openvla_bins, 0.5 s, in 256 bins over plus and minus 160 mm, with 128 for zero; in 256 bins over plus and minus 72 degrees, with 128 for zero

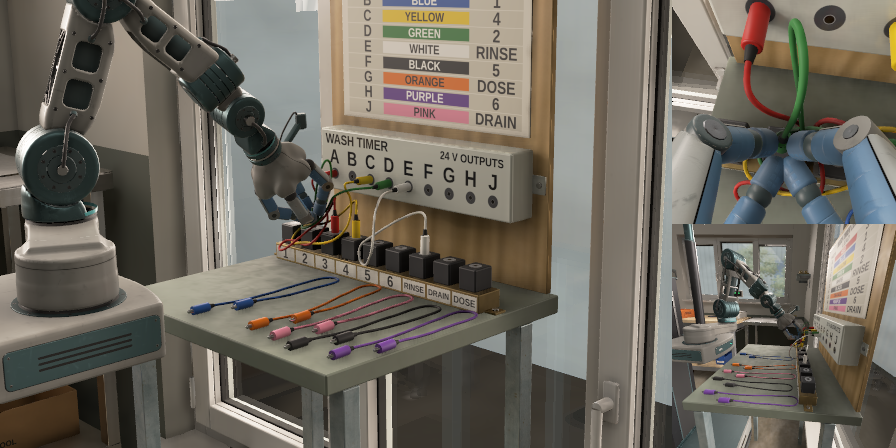R -46 -19 1954, 43 61 66, 22 64 -74, 9, tips 0 -19 155, 16 0 154, 0 9 153, -9 0 153. Base. Camera 523, -2 -97 -23

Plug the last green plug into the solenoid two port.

128 133 129 128 128 128 0 128 128 128 128 128 128 128 128 128 128 128 128 128 128 128
